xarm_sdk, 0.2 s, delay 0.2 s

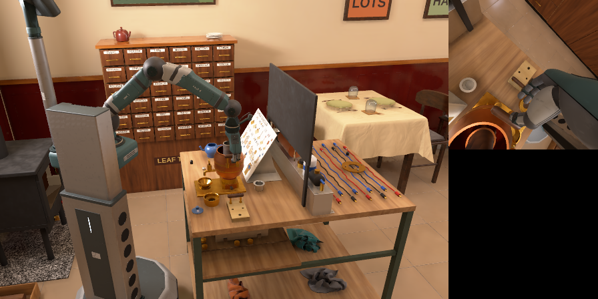R 232 -545 246, 53 28 -80, -71 -38 -60, 32, tips 15 24 124, 21 70 125, 4 70 125. Base. Camera -1167 -1005 974, 85 31 -43, 34 -94 -1
arm.set_servo_cartesian([231.7, -544.9, 246.2, -143.0, -0.1, -62.1])
arm.set_gripper_position(280)
arm.move_thumb(15.4, 23.7, 124.1)
arm.move_index(21.3, 70.3, 125.3)
arm.move_middle(3.6, 70.3, 124.9)
base.move(0.0, 0.0, 0.0)

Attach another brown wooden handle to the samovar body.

arm.set_servo_cartesian([182.4, -570.6, 168.1, -143.0, -0.1, -62.0])
arm.set_gripper_position(287)
arm.move_thumb(15.2, 23.0, 124.1)
arm.move_index(21.4, 69.6, 125.3)
arm.move_middle(3.7, 70.0, 125.0)
